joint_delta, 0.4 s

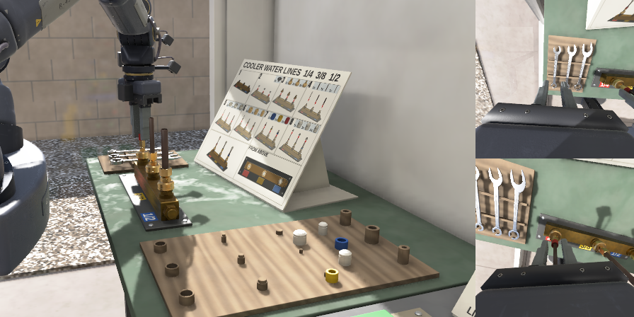R joints -50 76 12 56 -25 67 48, 380 276 894, 0 0 -100, 34 -94 0, 26. L joints 34 24 -1 89 -20 57 -25, 409 492 949, -1 0 -100, 0 -100 0, 24. Torso joints 530. Base. Camera 195 -843 1131, 34 91 -26, 94 -35 1

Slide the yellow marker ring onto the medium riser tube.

R497477508490503536472500 B500500500
